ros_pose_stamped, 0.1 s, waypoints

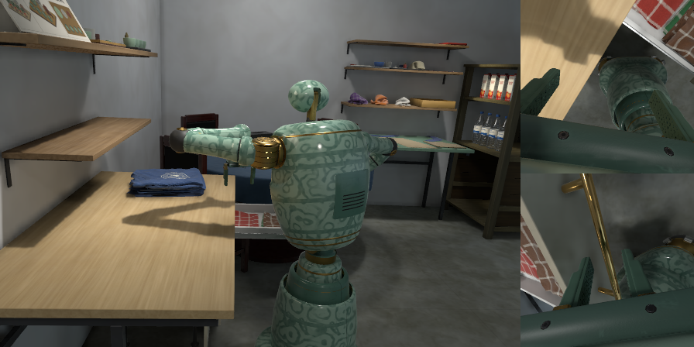R 332 -317 661, 30 45 -84, -46 -70 -54, 36. L 362 166 909, 1 0 -100, -25 -97 -1, 110. Base. Camera -1005 1105 1397, 77 -59 -26, -60 -80 5
right_pose: {position: {x: 0.3316, y: -0.3174, z: 0.6607}, orientation: {x: -0.918, y: 0.277, z: -0.082, w: 0.272}}
right_gripper: {position: 0.0361}
left_pose: {position: {x: 0.3617, y: 0.1663, z: 0.9089}, orientation: {x: -0.992, y: 0.126, z: -0.007, w: 0.002}}
left_gripper: {position: 0.1100}
base: {forward: 0.0000, left: 0.0000, turn_left: 0.000}

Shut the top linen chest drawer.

right_pose: {position: {x: 0.3381, y: -0.3076, z: 0.6440}, orientation: {x: -0.918, y: 0.277, z: -0.082, w: 0.271}}
left_pose: {position: {x: 0.3617, y: 0.1664, z: 0.9090}, orientation: {x: -0.992, y: 0.126, z: -0.007, w: 0.002}}
base: {forward: 0.0002, left: -0.0003, turn_left: -0.001}
